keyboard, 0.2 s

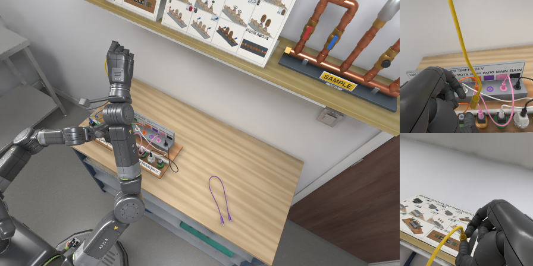R -211 507 648, -4 17 98, 0 -99 17, 1, tips 19 34 107, 19 55 108, 6 45 62, -11 43 56, -22 42 51. L -283 956 595, 48 88 1, -17 11 -98, 13, tips 18 -27 106, 17 -67 108, 6 -44 74, -10 -40 66, -21 -39 60. Base. Camera 2035, 9 83 56, 99 -10 0

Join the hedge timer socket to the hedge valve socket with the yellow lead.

R> x1 L> d1 r1 s1 x1
